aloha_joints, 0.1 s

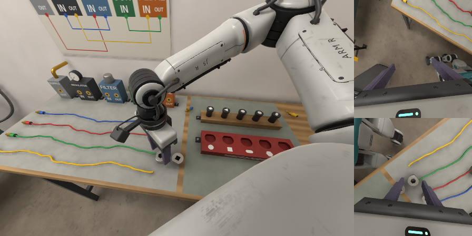R joints 114 27 -113 120 -76 70 -16, 350 -83 47, 0 0 -100, 98 21 0, 62. L joints -1 124 15 89 124 -101 8, 365 474 281, 0 0 -100, 0 -100 0, 128. Torso joints 369. Base. Head -28 46. Camera 141 -37 438, 61 -32 -72, -47 -88 0
[-0.022, 2.162, 0.257, 1.555, 2.171, -1.771, 0.132, 1.00, 1.995, 0.468, -1.969, 2.096, -1.330, 1.223, -0.278, 0.48, 0.369, 0.000, 0.000, 0.000, -0.487, 0.808]

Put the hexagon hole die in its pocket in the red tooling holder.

[-0.022, 2.161, 0.257, 1.554, 2.171, -1.771, 0.131, 1.00, 1.962, 0.456, -1.997, 2.095, -1.376, 1.193, -0.234, 0.48, 0.369, 0.000, 0.000, 0.000, -0.487, 0.808]
